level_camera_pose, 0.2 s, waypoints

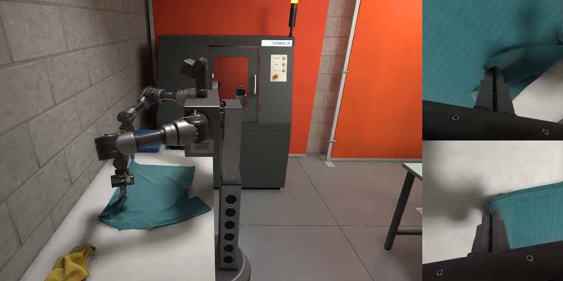R -533 870 1756, 9 100 -1, 100 -9 0, 2. L -453 852 1262, -5 100 0, -92 -5 -38, 3. Base. Camera 934, 0 39 92, 100 -1 0
R367718689509600499600491500002 L387713566495600500408495462003 B500500500

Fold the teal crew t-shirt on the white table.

R367717689509600499600491500000 L387713566495600500408495462005 B497500501
